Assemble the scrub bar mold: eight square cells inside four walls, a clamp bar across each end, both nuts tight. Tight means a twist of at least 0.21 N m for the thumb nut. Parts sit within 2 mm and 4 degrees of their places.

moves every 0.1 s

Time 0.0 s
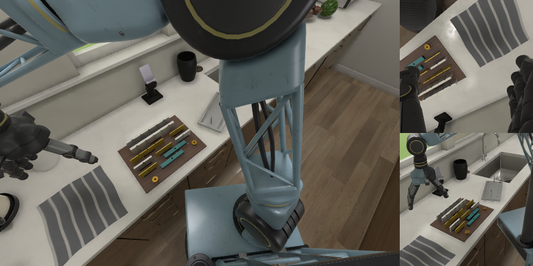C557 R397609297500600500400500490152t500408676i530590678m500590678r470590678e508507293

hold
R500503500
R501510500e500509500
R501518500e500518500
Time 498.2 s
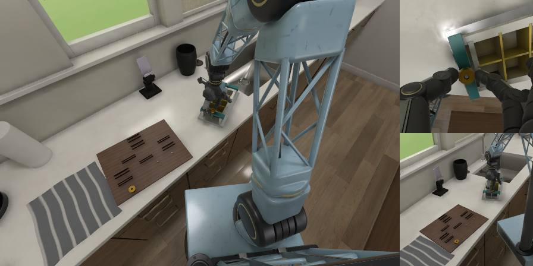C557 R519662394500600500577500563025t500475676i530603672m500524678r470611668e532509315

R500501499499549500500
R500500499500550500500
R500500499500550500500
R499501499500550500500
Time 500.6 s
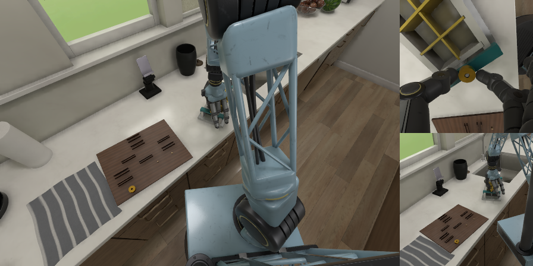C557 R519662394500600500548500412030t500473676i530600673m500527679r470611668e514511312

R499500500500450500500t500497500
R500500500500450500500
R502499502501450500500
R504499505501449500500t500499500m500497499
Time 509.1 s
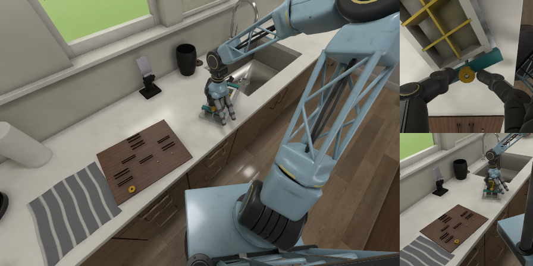C557 R521662397499600499553499415034t500470676i530625657m500528678r470625657e577519328

R499500499500499500500
hold
Rt500501500
R500500500500501500500t500504500m500496500e503502501
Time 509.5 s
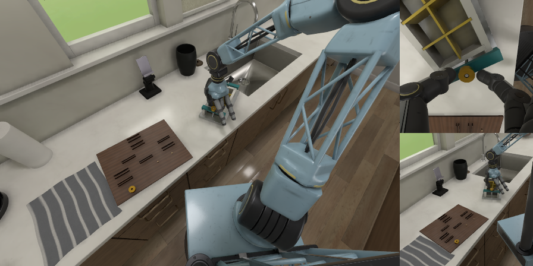C557 R521662397499600499553499415034t500470676i530625657m500528678r470625657e577519328

R499500499500502500500t500505500m500493500e506503501
R499500499500504500500t500505500m500495500e505502501
R500500500500506500500t500505500m500499500
R499500500500518500500t500501499m500498499
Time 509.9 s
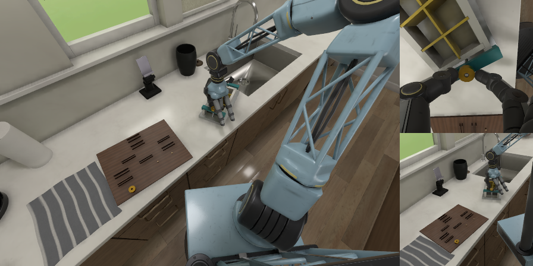C557 R521662397499600499547499412027t500475676i530625657m500525679r470625657e579520329

R500500500500535500500t500503499i500498502m500493498r500497503
R500500499500548500500t500504498i500494505m500490497r500493506
R499500500500552500500i500491508
R499500500500552500500i500491507r500492506
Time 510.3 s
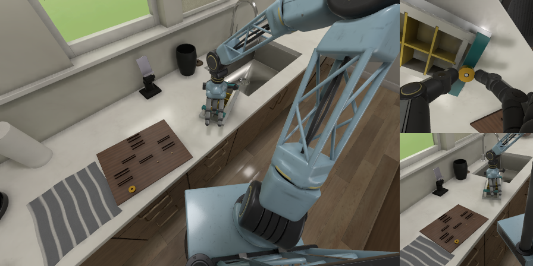C557 R521662397499600500483499402025t500475676i530618662m500523678r470619662e570516326

R499499500500552500500i500492506r500492506
R499499500500552500500i500493505r500492506
R500500500500551500500i500492505r500492505
R500500500499550500500i500493504r500492505
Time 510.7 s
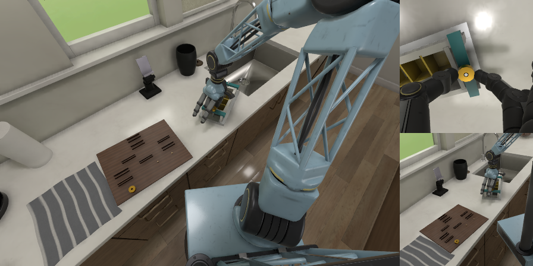C557 R521662397499600501421500438026t500474676i530609669m500523678r470609669e561513323

R500500500499550500500
R500500500500550500500i500494503m500493498r500494504
R500500499500550500500i500494503r500495503
R499500499500549500500
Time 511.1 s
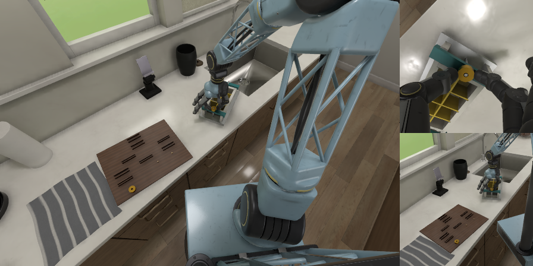C557 R521662397499600501400499504026t500474676i530602673m500523678r470603673e553511321

R499500500500549500500
R499500499500550500500
R499500499500550500500
R499500500500550500500
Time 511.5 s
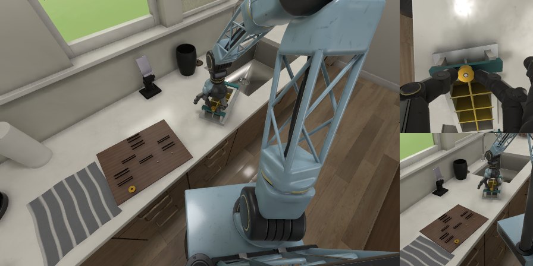C557 R521662397500600501427499568026t500474676i530601673m500523678r470602673e546510319

R499500500500550500500
R499500499500550500500
R499500499500549501500
R499500500500549501500
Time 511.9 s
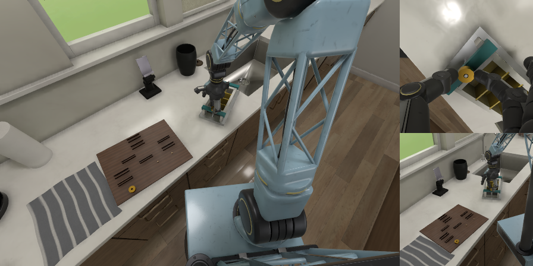C557 R521662397501600501488499599025t500474675i530601673m500523678r470602673e540510318

R500500500499550500500
R500500500499550500500
R500500499500550500500
R501500499500550500500
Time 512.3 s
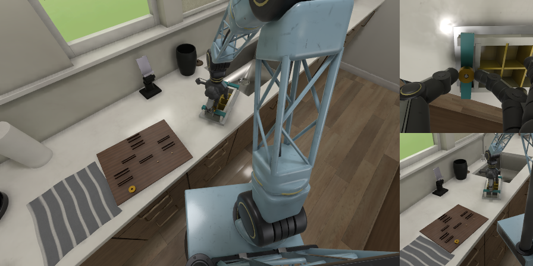C557 R521662397501600500556499583025t500475675i530601673m500523678r470602673e534510317

R501500499500550500500
R500501499499549500500
R500501499499549500500
R499501499500550500500
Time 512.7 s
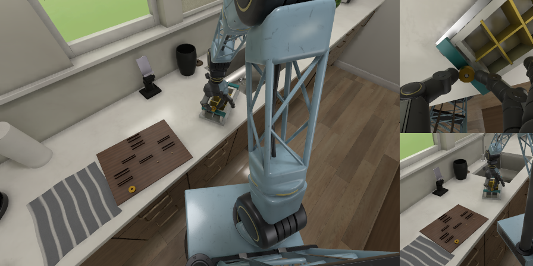C557 R521662397500600499596500527025t500475675i530601673m500523678r470602673e528510317

R499500499500550500500r500499500
R499500499500550500500
R499501500499550500500r500499500
R499501500499551500500
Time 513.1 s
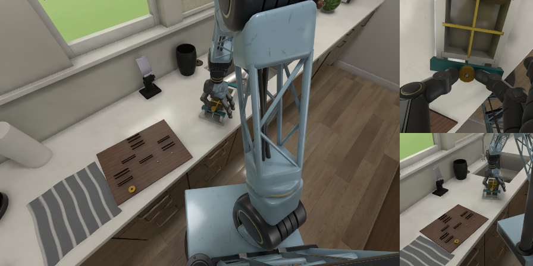C557 R521662397500600499590500457025t500476675i530601673m500524678r470600674e521511316

R499500499500552500500
R499500499500552500500
R499501499499552500500
R499501500499552500500
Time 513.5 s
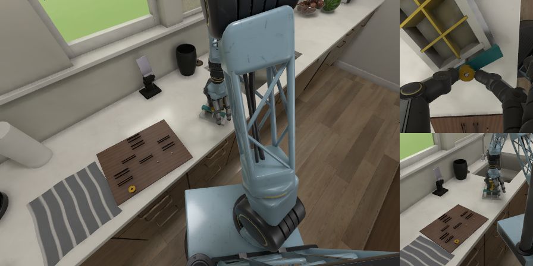C557 R521662397499600499538499407025t500475675i530601673m500523678r470600674e514513315

R499501500499550500500
R499501500500535499500
R499501500500516499500
hold
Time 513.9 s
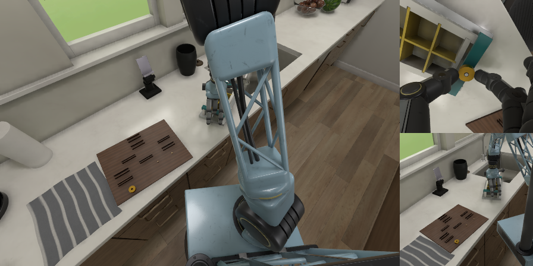C557 R521662397499600500497500400025t500475675i530601673m500523678r470600674e508514314

hold
R500501500500497500500
R500501500500494500500t500501500m500497499
R500500500500486500500t500499500m500501500e498501500
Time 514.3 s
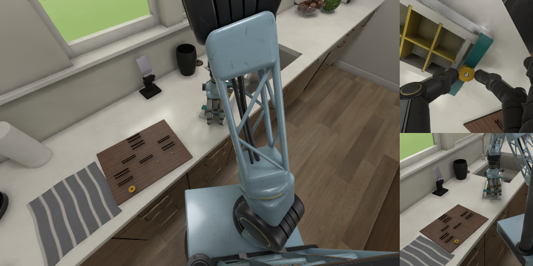C557 R521662397499600500502500400025t500475675i530601673m500524678r470600674e509514314

R499500500500478500500
R499501500500465500500t500499500m500501500
R501500500500455500500t500499500m500501500
R502500500500449500500t500497500m500502500
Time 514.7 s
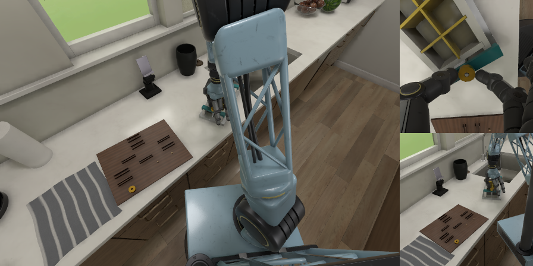C557 R521662397500600499552499415029t500474675i530601673m500526678r470600674e511513314

R500499500500449500500m500502500
R500500500500449500500t500498500i500506497m500502500r500506497
R500499500500449500500t500499500i500514492r500514492
R500500500500448501500t500499500i500515491r500515491
